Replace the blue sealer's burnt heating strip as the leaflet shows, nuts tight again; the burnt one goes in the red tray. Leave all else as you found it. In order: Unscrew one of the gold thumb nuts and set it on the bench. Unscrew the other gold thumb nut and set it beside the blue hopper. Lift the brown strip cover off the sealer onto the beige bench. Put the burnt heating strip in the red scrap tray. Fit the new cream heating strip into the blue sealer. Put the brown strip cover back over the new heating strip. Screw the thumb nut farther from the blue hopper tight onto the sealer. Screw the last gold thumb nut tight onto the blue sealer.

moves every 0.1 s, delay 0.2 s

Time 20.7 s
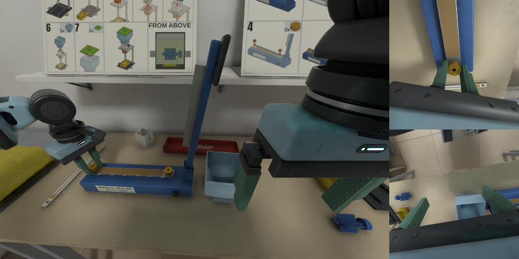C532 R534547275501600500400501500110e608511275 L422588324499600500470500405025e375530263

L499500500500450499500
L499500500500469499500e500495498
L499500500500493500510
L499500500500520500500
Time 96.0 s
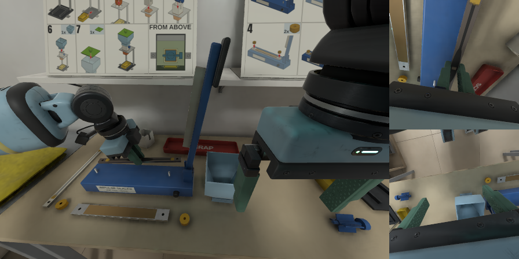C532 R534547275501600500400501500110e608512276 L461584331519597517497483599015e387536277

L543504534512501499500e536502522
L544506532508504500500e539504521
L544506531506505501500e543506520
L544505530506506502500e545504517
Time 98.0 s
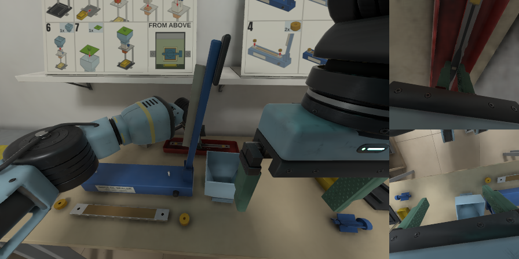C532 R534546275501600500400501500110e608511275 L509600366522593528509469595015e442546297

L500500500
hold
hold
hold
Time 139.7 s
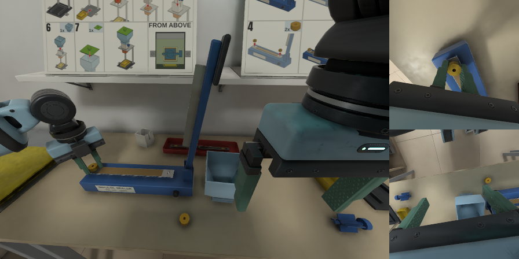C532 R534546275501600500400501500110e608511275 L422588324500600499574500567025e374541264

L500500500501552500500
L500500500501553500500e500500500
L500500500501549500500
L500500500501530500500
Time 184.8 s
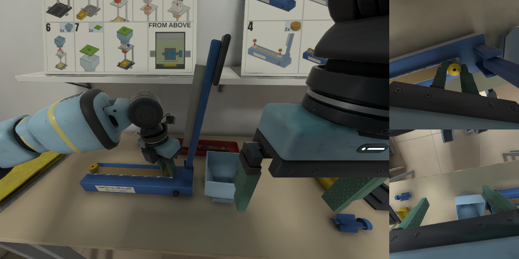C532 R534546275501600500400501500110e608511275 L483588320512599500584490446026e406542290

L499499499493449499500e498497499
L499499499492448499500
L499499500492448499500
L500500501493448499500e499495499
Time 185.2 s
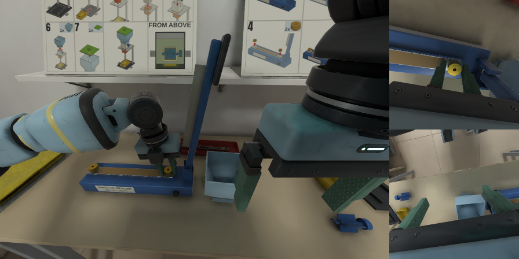C532 R534546275501600500400501500110e608511275 L483587320512599500599488504036e406541289

L500501500493448500500
L500500500493448500500
L500500500493448500500e499496499
L500500500493449500500
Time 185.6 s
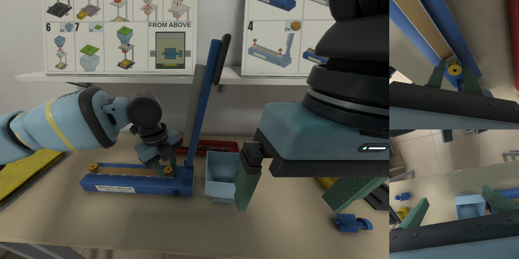C532 R534546275501600500400501500110e608511275 L483587320512599499566492575036e406539289

L500500500493449500500e500493499
L501500500493448500500
L500499500494448500500
L500500500493448500500e500494499
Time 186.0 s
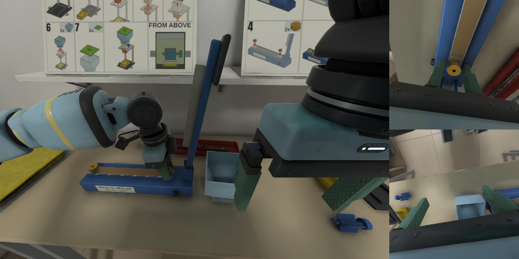C532 R534546275501600500400501500110e608511275 L483588320512599499493502600036e406537289

L500500500493448500500
L500500500493449500500
L500501500493449500500e500494499
L500500500494448500500
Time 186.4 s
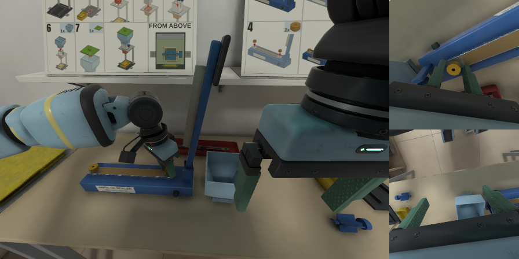C532 R534547275501600500400501500110e608511275 L483588320512599499430509571036e406535289

L500499500494448500500
L500499500493449499500e500493499
L500500500493449499500
L500500500494452500500
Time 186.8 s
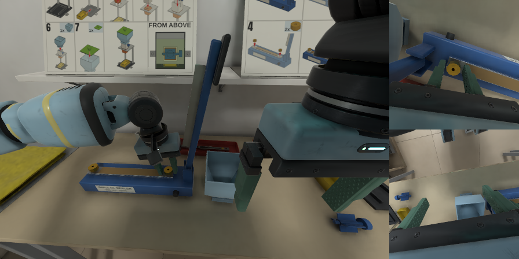C532 R534546275501600500400501500110e608511275 L483587320512599500401512490036e406533288

L500500500496470500500e501495499
L500500500
hold
L500500500500500500464
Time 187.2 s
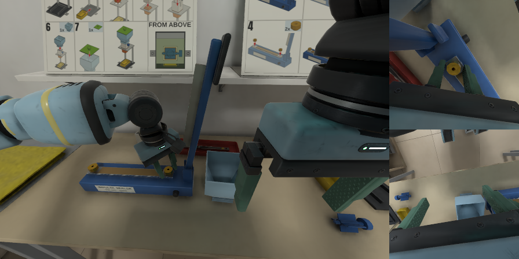C532 R534546275501600500400501500110e608511275 L483587320512599499422509438036e406529287

hold
hold
hold
hold
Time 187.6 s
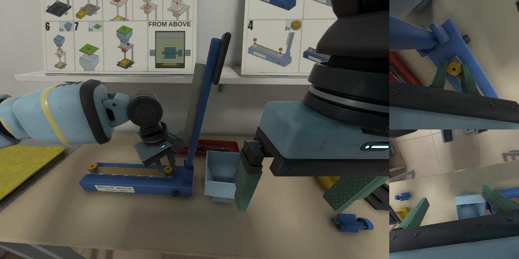C532 R534546275501600500400501500110e608511275 L483587320512599499422509438026e406529287

hold
L500500499503522500500
L500501499506544500500e499505501
L500501499507552499500
L500501499507553499500
L500501499507552499500e497506500
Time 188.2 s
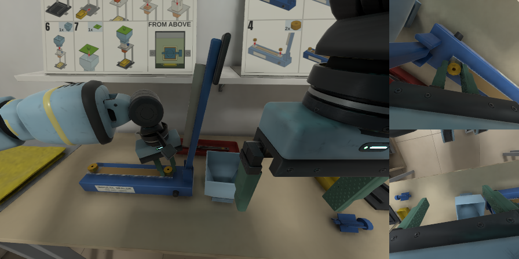C532 R534546275501600500400501500110e608511275 L483587320511599499407510466027e407530288

L499501499507552499500
L499501499507553499500
L499501499506553499500e497508500
L499501499506552500500
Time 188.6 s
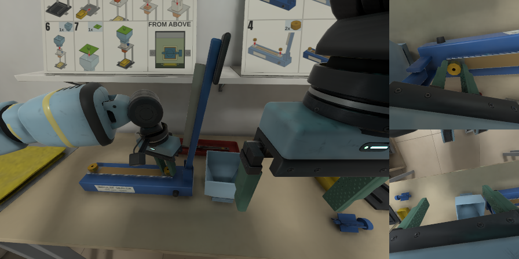C532 R534546275501600500400501500110e608511275 L483587320512599500411510544027e406533288

L499501499507552500500e501503501
L499500500507553500500
L499500500507553500500
L500500500507552501500
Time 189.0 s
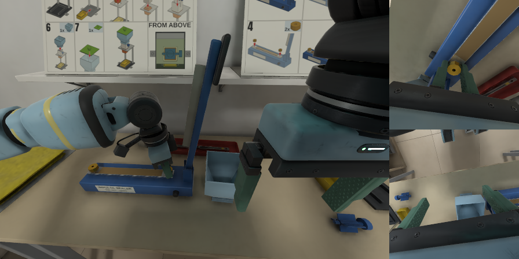C532 R534546275501600500400501500110e608511275 L483588320513599500479503598026e406536289

L500500500508551501500e500501500
L500500499508552500500
L500500499508552499500
L500500499508552499500e499503500
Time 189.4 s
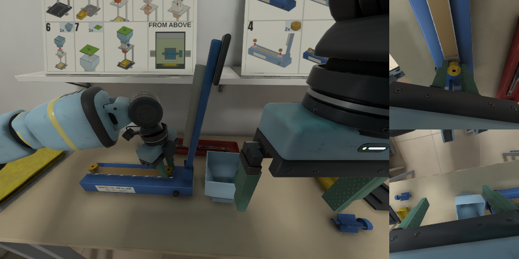C532 R534546275501600500400501500110e608511275 L483588320512599498555495584026e406539289

L500500499508552499500
L500500499508552499500
L500500498508552498500e497504499
L499500498507552498500
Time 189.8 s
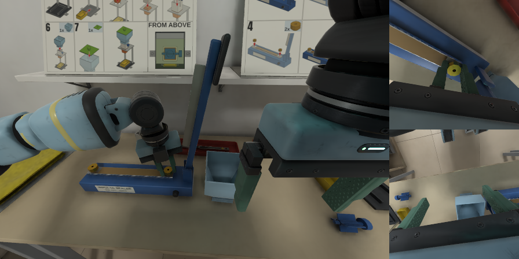C532 R534546275501600500400501500110e608511275 L483588320511599498598490519026e407540290

L499500498506549499500
L499500498504530499500
L499500499501507499510
L499500499497481500500e498497499
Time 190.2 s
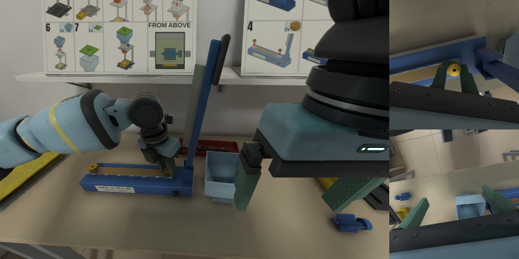C532 R534546275501600500400501500110e608511275 L483588320512599500585490448026e406542290

L498500499494460500500
L499500499493452499500e499495499
L500500499493451499500
L501500500493451500500
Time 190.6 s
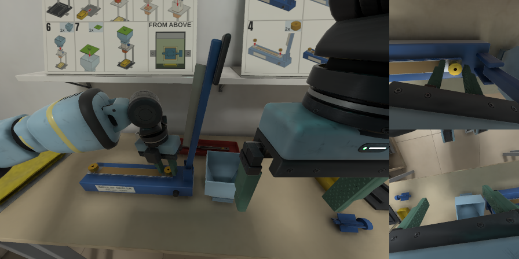C532 R534546275501600500400501500110e608511275 L483587320512599500598488482036e406541289

L501500501494451500500e501495500
L500500500494452500500
L500500499494452500500
L500500500493451500500e501496500
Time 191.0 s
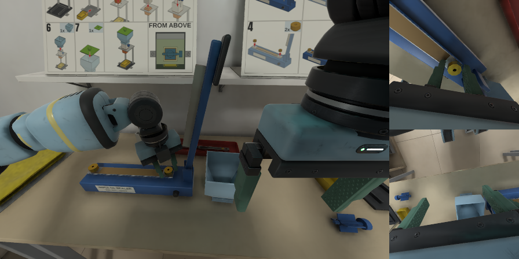C532 R534547275501600500400501500110e608511275 L483588320512599500583490554036e406540289

L500500500493451500500
L500500500494451500500
L500500500494451500500e500493499
L500500500494452500500
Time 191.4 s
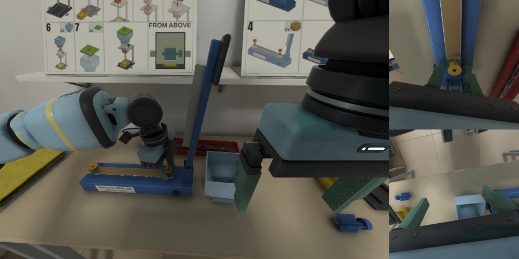C532 R534546275501600500400501500110e608511275 L483588320512599499524498597036e406538289

L500499501494452500500
L500500500493451499500e499496499
L500500500493451499500
L500500500494452500500
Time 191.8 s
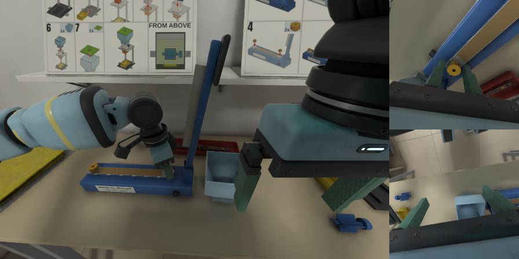C532 R534546275501600500400501500110e608511275 L483588320512599499452506587036e406536289

L500500500494452500500e501492499
L500500500493451500500
L500500500494454500500
L500500500496472500500
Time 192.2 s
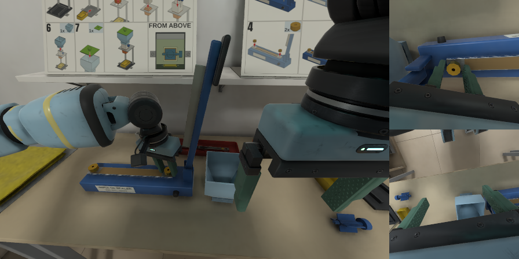C532 R534547275501600500400501500110e608511275 L483588320512599500409512539036e406534288

hold
L500500500500499500500
L500500500500500500464
hold
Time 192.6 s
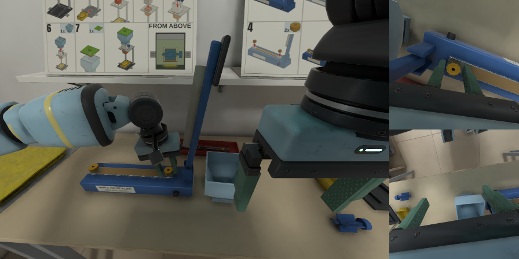C532 R534547275501600500400501500110e608511275 L483588320512599499401512496036e406533288

hold
hold
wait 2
L499501500503519500500e500499500
L499501500505538500500
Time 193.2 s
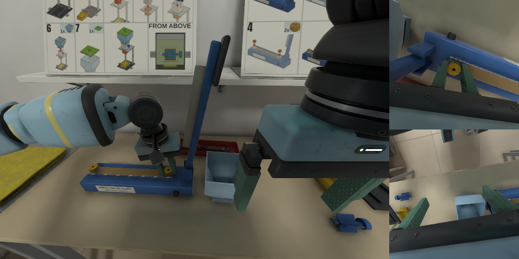C532 R534547275501600500400501500110e608511275 L483588320512599499401512496026e406533288

L499501500506545500500
L499501500506546499500
L499501500506545499500e498505500
L499501500506545500500
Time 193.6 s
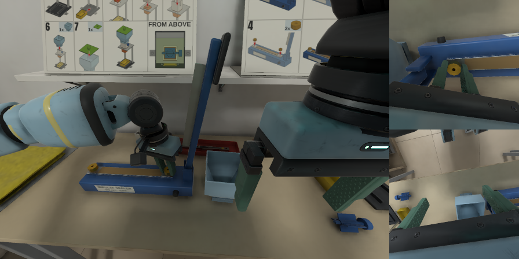C532 R534546275501600500400501500110e608511275 L483587320512599499413511548026e406533288

L499501500506545500500
L499501500506544500500e499503500
L499500500506544500500
L500500500505542501500
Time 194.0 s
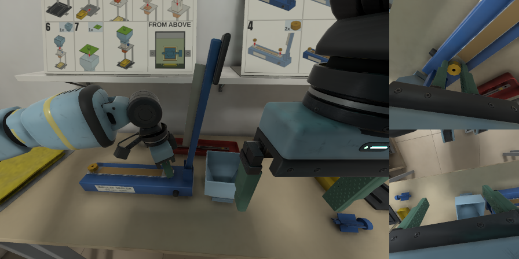C532 R534546275501600500400501500110e608511275 L483587320513599500464505593025e406536289

L500500500504526501500
L500500500503509500500
hold
hold
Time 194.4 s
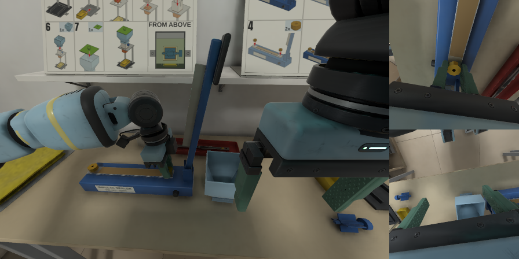C532 R534546275501600500400501500110e608511275 L483588320512599498511500599025e406538289

L500500500502512500500
L500500500504521500500e498500499
L500500500504515500500
L500500500502506500500
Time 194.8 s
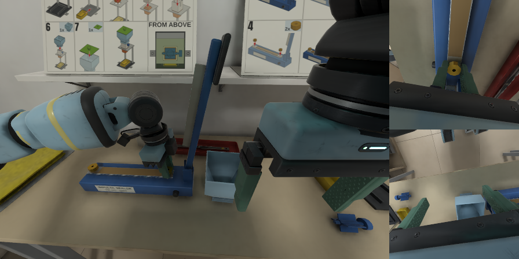C532 R534546275501600500400501500110e608511275 L483588320512599498523499597025e406538289

hold
hold
L500500499503512500500
L500500499504522500500
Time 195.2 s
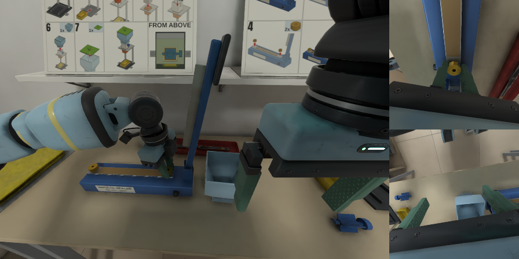C532 R534546275501600500400501500110e608511275 L483588320512599498532498595025e406538289

L500500499503517499500
hold
hold
L500500499502501500513
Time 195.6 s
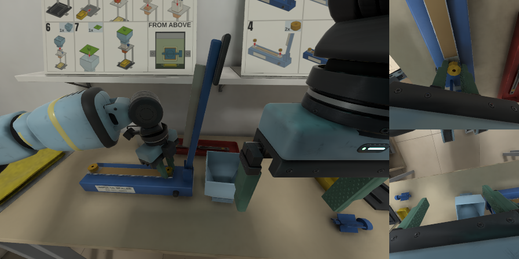C532 R534546275501600500400501500110e608511275 L483588320512599498550496587025e406539289

hold
hold
L500500500501501499500
hold
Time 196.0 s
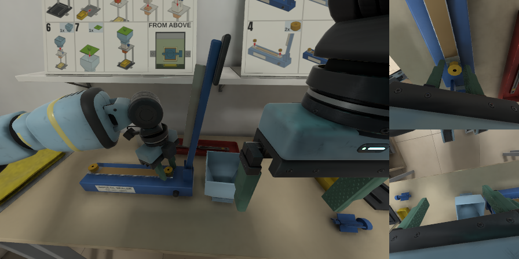C532 R534546275501600500400501500110e608511275 L483588320512599499551495586038e406539289

hold
L500491500
L499481499500500500512e499488498
L495473490e495483495
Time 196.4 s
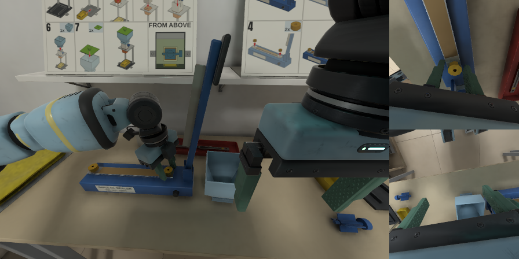C532 R534546275501600500400501500110e608511275 L483588320512599499551494586038e406539289

L490470479e487485491
L485473467e479487487
L481480460e475489483
L480482460
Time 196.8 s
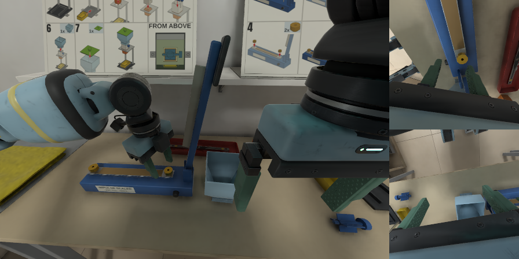C532 R534547275501600500400501500110e608511275 L480576314513599500551494586050e403534287

L482484462
L487488471
L492492481
L496496491
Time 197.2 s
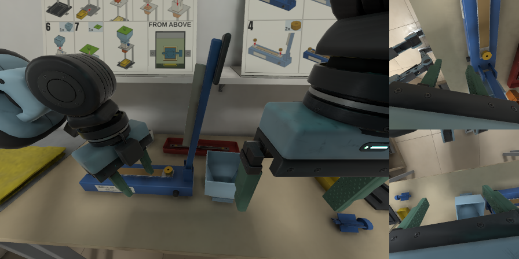C532 R534546275501600500400501500110e608511275 L472568297513599501551493586050e392529279

hold
hold
hold
hold
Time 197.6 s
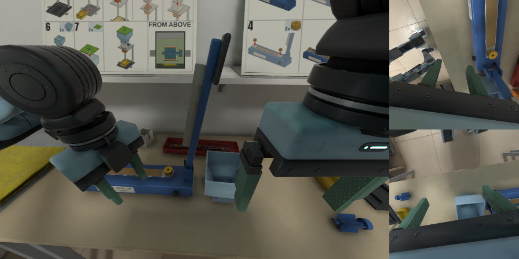C532 R534546275501600500400501500110e608511275 L470566293512599500551494586050e390528277

hold
hold
hold
hold
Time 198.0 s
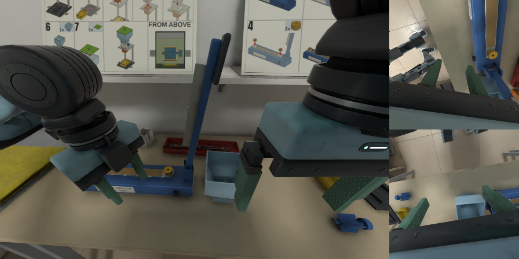C532 R534546275501600500400501500110e608511275 L470566293512599500551494586050e390528277

hold
hold
hold
hold
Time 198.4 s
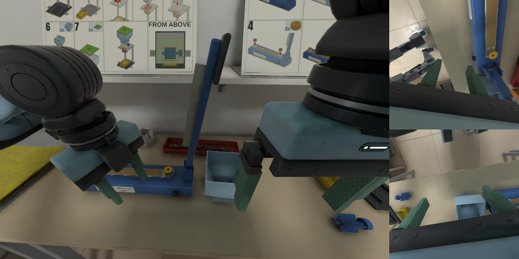C532 R534546275501600500400501500110e608511275 L470566293512599500551494586050e390528277

done
